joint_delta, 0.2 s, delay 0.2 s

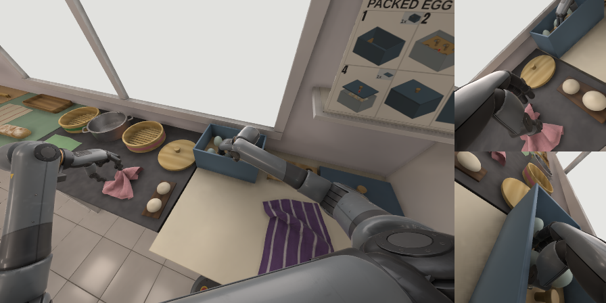R joints 29 37 -41 96 40 -57 0, 617 -119 862, 8 -10 -99, 72 70 -1, 44, tips 17 12 124, 26 73 125, 6 73 125, -14 43 56. L joints 10 35 11 111 57 -91 -26, 538 351 976, -1 -1 -100, -78 62 0, 44, tips 16 -16 124, 26 -77 125, 6 -77 124, -13 -40 67. Torso joints 702. Base. Camera 128 -15 1456, 66 -14 -74, -20 -98 0

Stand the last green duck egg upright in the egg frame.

R508510510523510476507515t500493500i501513500m500511500r500499504 L498445383589354524679499t500500500i500500500m500500501r500500500 B500500500
